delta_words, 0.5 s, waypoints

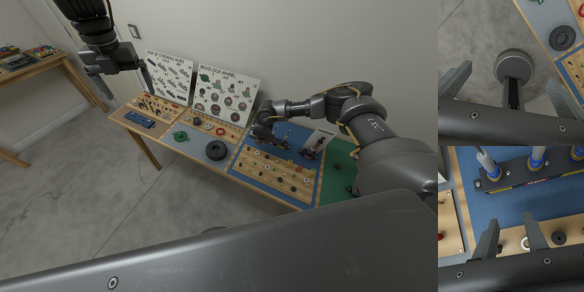R 229 653 504, 20 90 39, 88 1 -47, 36. L -264 263 384, 0 100 0, 98 0 20, 110. Base. Camera 723, 0 81 58, 100 0 0

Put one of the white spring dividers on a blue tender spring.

R left 7 down 3 near 49 tipaway 0 L right 0 B500500500
